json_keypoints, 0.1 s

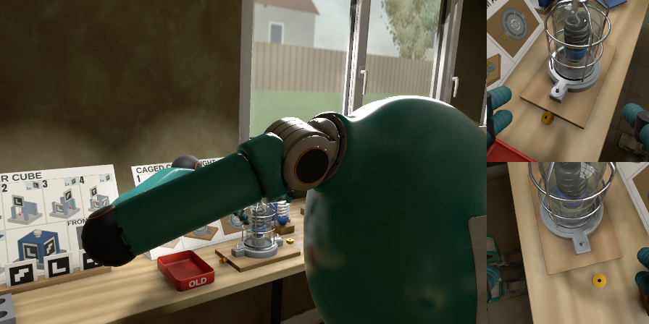R 420 -116 159, 10 51 -86, 98 -17 1, 123, tips 0 -71 145, 12 69 147, -12 69 146. L 398 156 170, 32 -66 -68, -91 -42 -2, 99, tips 0 58 146, 12 -57 146, -12 -58 146. Base. Camera -456 650 512, 83 -53 -19, -53 -85 3
{"right": {"points": [408.0, -176.5, 262.2, 349.4, -103.2, 158.8, 490.1, -128.2, 160.0], "thumb": [0.0, -70.8, 145.4], "index": [11.5, 69.1, 146.5], "middle": [-11.5, 69.3, 146.4]}, "left": {"points": [359.2, 235.6, 250.8, 343.8, 131.2, 168.3, 451.9, 180.8, 171.2], "thumb": [0.0, 58.3, 145.8], "index": [11.5, -57.4, 146.3], "middle": [-11.5, -58.2, 146.2]}, "base": [0.0, 0.0, 0.000]}

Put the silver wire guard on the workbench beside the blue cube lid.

{"right": {"points": [407.4, -165.4, 270.6, 351.4, -82.8, 172.8, 491.6, -111.5, 172.9], "thumb": [0.0, -70.7, 145.5], "index": [11.5, 68.8, 146.9], "middle": [-11.5, 69.7, 146.2]}, "left": {"points": [345.5, 241.6, 258.0, 337.6, 129.0, 185.9, 443.3, 183.4, 187.3], "thumb": [0.0, 59.0, 145.9], "index": [11.5, -57.6, 146.3], "middle": [-11.5, -57.8, 146.3]}, "base": [0.0, 0.1, 0.000]}
